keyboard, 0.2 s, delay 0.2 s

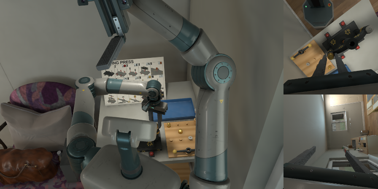R -107 216 422, -15 -9 -98, 22 97 -12, 128. L -4 1110 1006, 1 100 0, -91 1 42, 35. Base. Camera 2119, -5 66 75, 100 7 0

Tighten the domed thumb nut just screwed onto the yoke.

L> r1 e12 x35
